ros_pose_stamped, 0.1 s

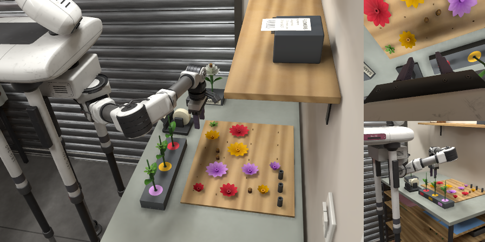R 610 124 140, -1 0 -100, -9 -100 0, 55. Base. Camera 910 -976 997, -26 76 -60, 96 25 -10
pose: {position: {x: 0.6101, y: 0.1237, z: 0.1405}, orientation: {x: 0.999, y: -0.047, z: -0.004, w: 0.001}}
gripper: {position: 0.0552}
base: {forward: 0.0000, left: 0.0000, turn_left: 0.000}

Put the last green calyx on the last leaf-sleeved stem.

pose: {position: {x: 0.6224, y: 0.1761, z: 0.1145}, orientation: {x: 0.992, y: -0.125, z: -0.004, w: 0.001}}
base: {forward: -0.0002, left: -0.0001, turn_left: 0.000}
